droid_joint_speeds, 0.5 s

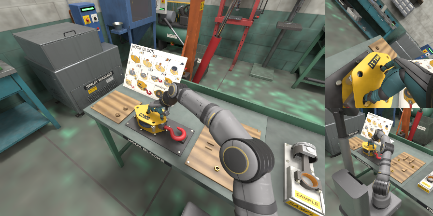R joints -29 48 35 60 -1 50 -42, 392 485 74, -1 -1 -100, -1 100 -1, 41, tips 13 3 105, 12 76 106, 5 37 53. Torso joints 483. Base. Camera 10 204 589, 61 38 -70, 53 -85 0

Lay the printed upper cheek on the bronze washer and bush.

[0.00, 0.02, 0.00, 0.02, 0.00, -0.04, 0.00, 0.68, 0.000, 0.000, 0.000, 0.000, 0.000, 0.000, 0.000, 0.000, 0.000, 0.000, 0.000, 0.000, 0.000]
